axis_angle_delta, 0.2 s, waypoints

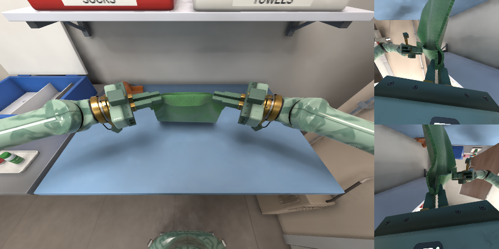R 503 -89 999, 40 91 -7, -88 36 -32, 7. L 499 89 1001, 43 -90 -6, 87 39 31, 8. Base. Head 0 50. Camera 207 0 1228, 64 0 -77, 0 -100 0

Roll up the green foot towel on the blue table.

right position: -1.1 0.2 1.5; rotation: -0.06 -0.95 -0.32 7.9; gripper: 0.5
left position: -0.9 0.0 1.5; rotation: 0.06 -0.96 0.26 7.7; gripper: 0.6
